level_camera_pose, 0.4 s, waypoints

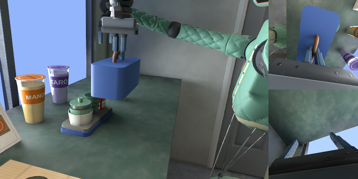R -173 73 1247, 0 100 0, -40 0 -92, 110. L -46 83 654, 0 100 0, -96 0 26, 11. Camera 327, 2 29 96, 100 -6 0
R457518562500600500460500408110 L489521414500600500404500526011

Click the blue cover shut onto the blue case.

L468519413500600500403500526007
